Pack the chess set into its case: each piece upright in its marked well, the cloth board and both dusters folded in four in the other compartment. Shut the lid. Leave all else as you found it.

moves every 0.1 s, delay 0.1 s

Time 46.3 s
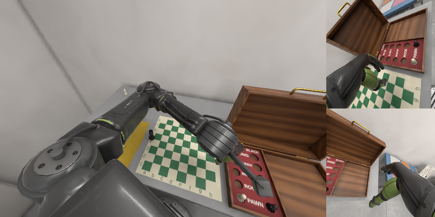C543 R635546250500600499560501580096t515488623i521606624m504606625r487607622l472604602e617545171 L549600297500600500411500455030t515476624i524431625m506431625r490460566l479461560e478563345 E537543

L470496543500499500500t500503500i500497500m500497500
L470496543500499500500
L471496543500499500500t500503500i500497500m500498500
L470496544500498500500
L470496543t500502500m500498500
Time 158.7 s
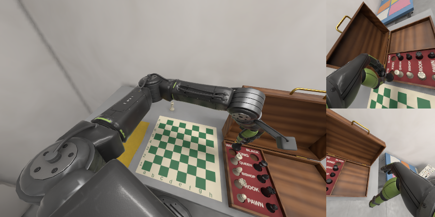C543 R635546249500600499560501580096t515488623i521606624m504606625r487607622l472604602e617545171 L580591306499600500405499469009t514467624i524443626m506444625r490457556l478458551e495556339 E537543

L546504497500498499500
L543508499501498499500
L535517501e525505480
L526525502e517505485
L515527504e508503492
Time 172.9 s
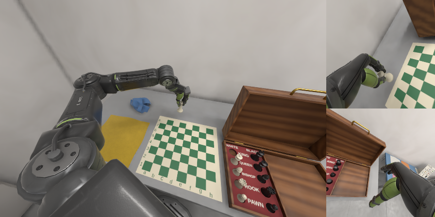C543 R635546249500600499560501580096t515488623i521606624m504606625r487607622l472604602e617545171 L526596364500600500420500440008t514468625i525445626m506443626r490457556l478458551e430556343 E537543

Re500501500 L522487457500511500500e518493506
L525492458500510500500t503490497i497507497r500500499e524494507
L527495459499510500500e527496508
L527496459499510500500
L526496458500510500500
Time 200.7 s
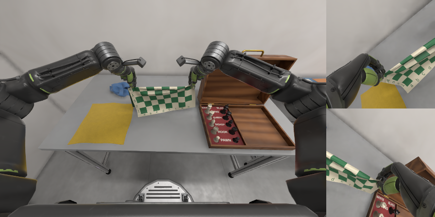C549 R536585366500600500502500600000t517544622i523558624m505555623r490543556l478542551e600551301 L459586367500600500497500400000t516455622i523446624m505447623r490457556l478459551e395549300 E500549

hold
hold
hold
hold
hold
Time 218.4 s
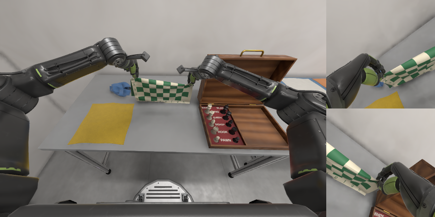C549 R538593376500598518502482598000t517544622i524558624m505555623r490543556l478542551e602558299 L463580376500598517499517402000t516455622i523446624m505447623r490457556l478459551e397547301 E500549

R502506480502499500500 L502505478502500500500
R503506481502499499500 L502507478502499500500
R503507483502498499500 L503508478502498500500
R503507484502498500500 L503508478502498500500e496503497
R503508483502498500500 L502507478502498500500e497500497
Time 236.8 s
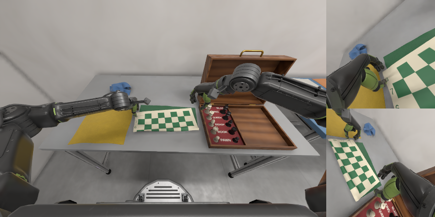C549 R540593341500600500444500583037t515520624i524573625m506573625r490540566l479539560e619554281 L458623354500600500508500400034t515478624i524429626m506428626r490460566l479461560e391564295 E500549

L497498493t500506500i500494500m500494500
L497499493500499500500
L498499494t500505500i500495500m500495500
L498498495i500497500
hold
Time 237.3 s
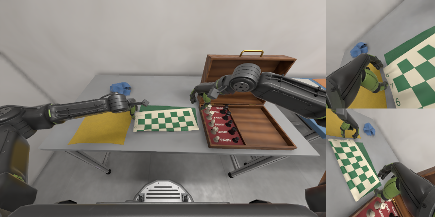C549 R540593341500600500444500583037t515520624i524573625m506573625r490540566l479539560e619554281 L457623351500600500509500400050t515485624i524421625m506421625r490460566l479461560e389564293 E500549

L499499498
hold
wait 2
L501500499500499501500
L501502498
L502504497500498501500
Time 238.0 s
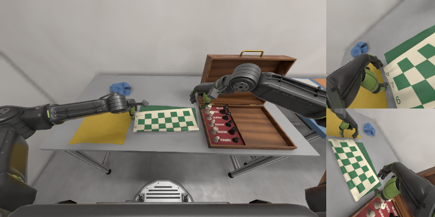C549 R540593341500600500444500583037t515520624i524573625m506573625r490540566l479539560e619554282 L457623351500600500510500400052t515487624i524420625m506420625r490460566l479461560e389565294 E500549

L502505496500497502500
L502505496499497502500
L501505496500498501500
L501506498
L500506499
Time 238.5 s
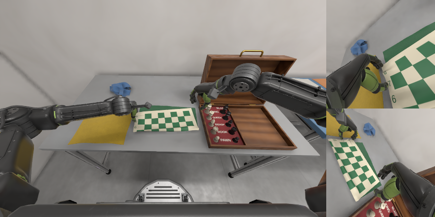C549 R540593341500600500444500583037t515520624i524573625m506573625r490540566l479539560e619554281 L457626349497600500514500401052t515487624i524420625m506420625r490460566l479461560e391567295 E500549

L500505499
L500503499
L500501499
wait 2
Lt501495500i500502500m500502500
Lt501489499i500505500m500505499r500499498l500499498
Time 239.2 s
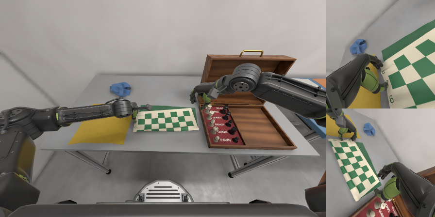C549 R540593341500600500444500583037t515520624i524573625m506573625r490540566l479539560e619554282 L458628349497600500514500401051t514486624i524420625m506420625r490460566l479461560e391568295 E500549

Lt502484498i499508499m500508498r500500497l501500497
Li499507499r500500497l501499497
Lt500492499i500506499m500505499r500500497l501499497
Lt499498500i500503500m500503500r500500497
Lt499501501m500502501r500500497l500500498
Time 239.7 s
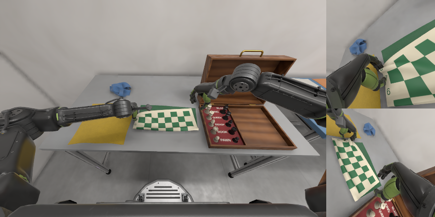C549 R540593341500600500444500583037t515520624i524573625m506573625r490540566l479539560e619554282 L458628349497600500514501401026t516470622i523429624m506429623r490460561l479460555e391568295 E500549

Lt500502501i500501501r500500497l500500498
L499500499i500502501r500499498
Ll500499499
Lt500496500i500504500m500503500l500499500
Lt500494499i500505499m500504499r499499499l500499499
Lt501489498i500507499m500506499
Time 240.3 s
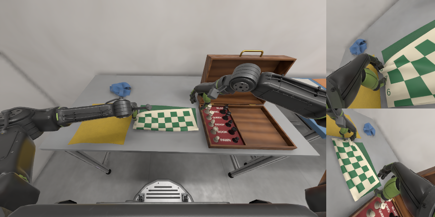C549 R540593341500600500444500583037t515520624i524573625m506573625r490540566l479539560e619554282 L458628349497600500514501401023t516470623i523431625m506432624r490459559l479459553e391568295 E500549

Lt501490498i500506499m500506499r500499498
Lt500491498i499506499m500506499l500500499
Lt500494498i499505499m500505499r500499498
Lt500494498i500505499m500504499
Lt500497500m500503500
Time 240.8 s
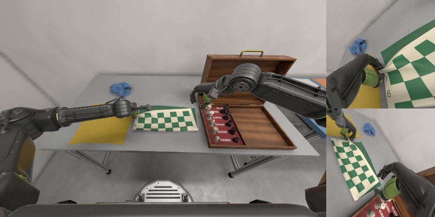C549 R540593341500600500444500583037t515520624i524573625m506573625r490540566l479539560e619554282 L458628349497600500514500401001t516457620i522441623m506441623r490457556l478459551e391568295 E500549

Lt500497500i500503500m500503500
Lt500497499i500503500m500503500
L500499499t500498500
Lt500501501i500502500m500500501
Lt500503501i500501500m500498501
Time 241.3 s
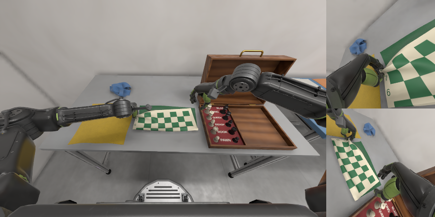C549 R540593341500600500444500583037t515520624i524573625m506573625r490540566l479539560e619554282 L457628349497600500514500401000t516456621i523443624m506444623r490457556l478459551e391568295 E500549

Lt499504501m500498501r500500501
Lt499504502i500499501r500500502l501500501
Lt500504502m500499501r500501503l501501502
Lt500503501m500499501r500501503l501501503
Lr500501503l500501503
Lr500501503l500501503
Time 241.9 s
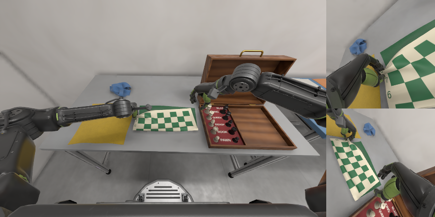C549 R540593341500600500444500583037t515520624i524573625m506573625r490540566l479539560e619554282 L458628349497600500514500401004t515461623i523443625m506442625r490458560l479460554e391568295 E500549

hold
Lt500501501r500500502l500500502
L499499499r500500502
L499498499
L500497500l501500501
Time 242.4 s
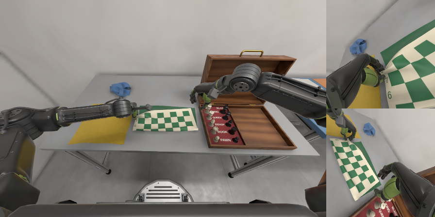C549 R540593341500600500444500583037t515520624i524573625m506573625r490540566l479539560e619554282 L457628349497600500514500401005t515462624i523443625m506442625r490459564l478460557e391568295 E500549

L502496500r500500501
L503496499500500499500t500501500i500499500
L504497499500500498500t500503500i500498500m500499500r500500501l500500501
L504498500500500498500t500504500i500498500m500498500r500500502
L503499500i500498500l500501501
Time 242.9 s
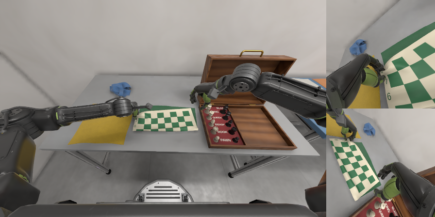C549 R540593341500600500444500583037t515520624i524573625m506573625r490540566l479539560e619554282 L459627349499600500514500401010t515465624i523441625m506441625r490459565l479460559e392568295 E500549

hold
L500499499
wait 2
L500499499t500495500i500504500m500504500
hold
Lt500495500i500504500m500504500
Lt500496500i500504500m500504500
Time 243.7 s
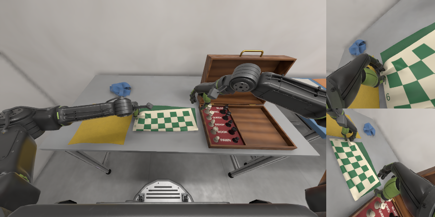C549 R540593341500600500444500583037t515520624i524573625m506573625r490540566l479539560e619554281 L460627349499600500514500401005t515463624i523443625m506443625r490459566l479461559e392568296 E500549

Lt500496500i500504500m500504500
Lt500496500i500504500m500504500
Lt500495500i500505500m500504500
Lt500494500i500505500m500505500
Lt500493499i500506499m500505500
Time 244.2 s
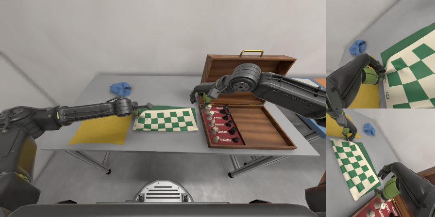C549 R540593341500600500444500583037t515520624i524573625m506573625r490540566l479539560e619554281 L460627349499600500514500401000t515460625i524447626m506448626r490459566l479461559e392568296 E500549

Lt501493497i499505498m500503498
Lt501485495i498509497m499508496r500500498l500499498
Lt502479493i497510496m499510495r500500497l501500497
Lt502478493r500500497l501499497
Lr500500497l501499497
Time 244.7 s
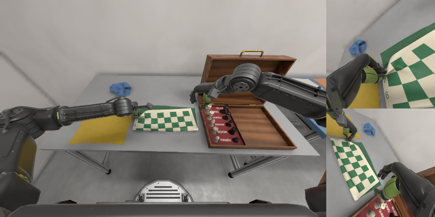C549 R540593341500600500444500583037t515520624i524573625m506573625r490540566l479539560e619554281 L460627349499600500514500401000t514459626i525450626m508450626r490459564l479461557e392568296 E500549

Lm497510495r500500497
Lt502479493i496510496r500500497l500500498
Lr500500497l500500498
Ll500500498
Lm499511494r500499497l500499498
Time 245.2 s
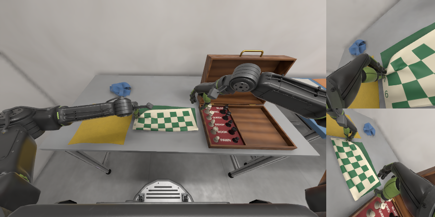C549 R540593341500600500444500583037t515520624i524573625m506573625r490540566l479539560e619554281 L460627349499600500514500401000t514457626i526450626m506449627r490459559l479460553e392568296 E500549

hold
Ll500499499
Lr499499499
Ll500499499
Lr499499499
Lr500499499
hold
Lt503477491i494512495m500512494
L500498500t505468486i493515493m499516491
L501497502t505467485i493516493
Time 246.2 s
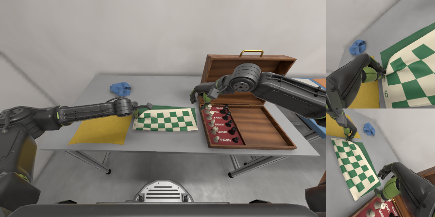C549 R540593341500600500444500583037t515520624i524573625m506573625r490540566l479539560e619554281 L460627349499600500514500401000t514457625i525450626m506450627r490457556l478458551e392568296 E500549

L501495503500501499500i494517492m499516490
L501494504500502499500t504466485
L501494505501502500500
L502495505501502500500t505467485m498517490
L501497505500502500500
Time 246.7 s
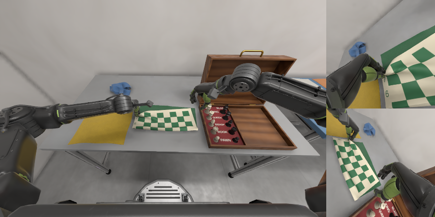C549 R540593341500600500444500583037t515520624i524573625m506573625r490540566l479539560e619554282 L461625352500600500511500401000t513456625i524448626m506450627r490457556l478458551e393567296 E500549

L502498506e503496504
L502500506500501500500
L503500506500502500500
L502500506500502500500
L502499505
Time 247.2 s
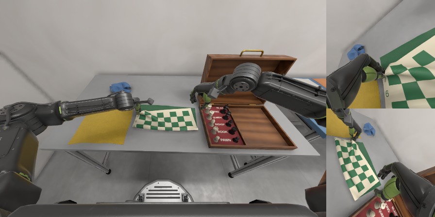C549 R540593341500600500444500583037t515520624i524573625m506573625r490540566l479539560e619554281 L462624355500600500508500400000t513456625i524448626m507448628r490457556l478458551e394565298 E500549

L502499506500501500500
L502500506500502500500m497519488
L502500506501502500500
L502500505501502500500
L502499504i495518492
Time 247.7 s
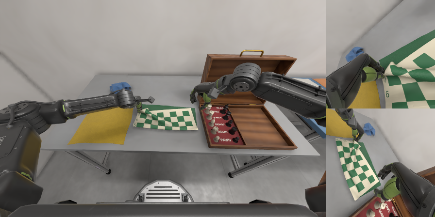C549 R540593341500600500444500583037t515520624i524573625m506573625r490540566l479539560e619554281 L463625359500600500505500400000t512456625i524449626m506448628r490457556l478458551e396566299 E500549

L501499503
hold
hold
hold
hold
L498498500501501500500
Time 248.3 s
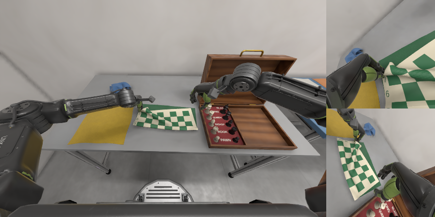C549 R540593341500600500444500583037t515520624i524573625m506573625r490540566l479539560e619554281 L463625360500600500505500400000t513455625i525450626m506448628r490457556l478458551e396566300 E500549

L497497500501502500500
L495497501502503500500
L494497502503503500500
L493497502503503500500
L494497501503503500500
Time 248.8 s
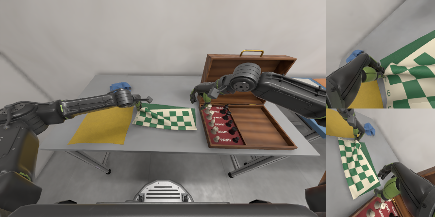C549 R540593341500600500444500583037t515520624i524573625m506573625r490540566l479539560e619554281 L461624361500600504500504400000t513455625i525450626m506448628r490457556l478458551e394565298 E500549

L494497501504503500500
L494497501504503500500
L495497501503503499500
L496497501
L498498500501501500500
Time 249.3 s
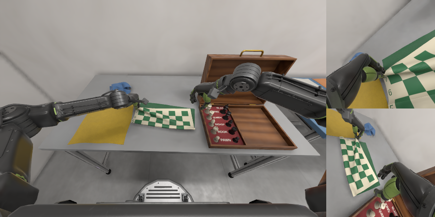C549 R540593341500600500444500583037t515520624i524573625m506573625r490540566l479539560e619554281 L459623363501600509495510401000t512455625i525450626m506448628r490457556l478458551e391565295 E500549

hold
hold
L500500499500501500500
L501501500500502500500
L502502500500502500500
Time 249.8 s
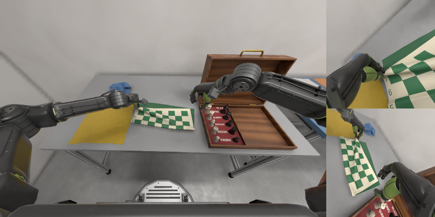C549 R540593341500600500444500583037t515520624i524573625m506573625r490540566l479539560e619554281 L459623363501599510493510401000t512455625i525450626m506448628r490457556l478458551e390565295 E500549

L503502500500503500500
L503501500500503500500t505477490i495511495m499514491r500501502l500501501
L502501501t504491496i497504498m499506495r500501503l501502505
L501500501t504509500i500492500m502494498r500502508l500501506
L501499501t504506500i500497500m505497499r500501505l501502507
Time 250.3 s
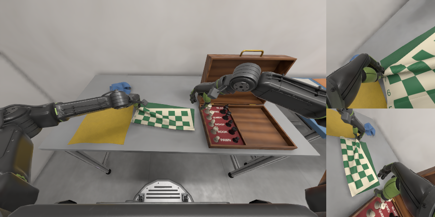C549 R540593341500600500444500583037t515520624i524573625m506573625r490540566l479539560e619554281 L460624364501600510489510401000t513456624i524447626m504447626r490459560l478460555e391566295 E500549

L501498501t503514500i499490500m503491499
L500498502t501508500i499495500m501495500r500500502
Lt500508500i500493500m500493500l500500501
L500498501i500495500m499495500r500500502
L500498501t499505500i500495500m499495500r500500502
